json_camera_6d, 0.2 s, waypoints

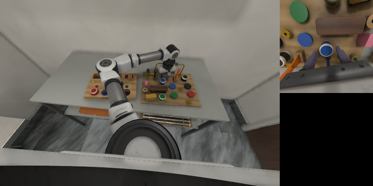R 179 -106 712, 0 56 83, -99 14 -10, 61. Base. Head 4 56. Camera 595, 0 -56 -83
{"arm": {"position": [0.179, -0.106, 0.712], "rotation": [0.169, 0.818, -0.549, -0.986, 0.139, -0.096], "gripper": 0.061}, "base": [0.000, 0.000, 0.000], "head": [0.068, 0.977]}

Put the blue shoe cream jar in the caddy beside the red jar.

{"arm": {"position": [0.180, -0.097, 0.725], "rotation": [0.169, 0.819, -0.549, -0.986, 0.139, -0.096], "gripper": 0.061}, "base": [0.000, 0.000, 0.000], "head": [0.062, 0.975]}
